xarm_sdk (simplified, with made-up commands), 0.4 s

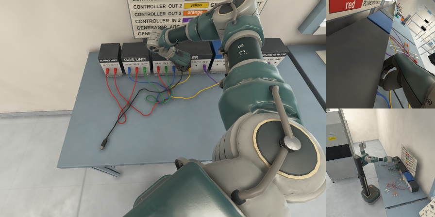R 499 -468 859, 1 -13 -99, -61 -79 10, 7, tips 13 35 125, 25 58 126, 5 55 126, -10 43 56, -22 42 51. Base. Head -37 60. Camera 103 -44 1440, 39 -30 -87, -61 -79 0
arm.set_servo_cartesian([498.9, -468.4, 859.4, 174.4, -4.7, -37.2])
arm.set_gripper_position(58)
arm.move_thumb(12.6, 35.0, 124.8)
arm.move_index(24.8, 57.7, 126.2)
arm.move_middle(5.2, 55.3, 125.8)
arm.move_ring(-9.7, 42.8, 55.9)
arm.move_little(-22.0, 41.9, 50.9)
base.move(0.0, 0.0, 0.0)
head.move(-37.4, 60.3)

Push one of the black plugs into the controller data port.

arm.set_servo_cartesian([497.9, -466.5, 860.0, 174.6, -5.1, -37.0])
arm.set_gripper_position(0)
arm.move_thumb(17.0, 58.0, 116.6)
arm.move_index(21.8, 44.8, 121.3)
arm.move_middle(5.6, 45.5, 121.4)
arm.move_ring(-9.8, 42.3, 56.0)
arm.move_little(-21.7, 41.9, 50.9)
base.move(0.6, -0.4, 0.0)
head.move(-37.3, 60.2)
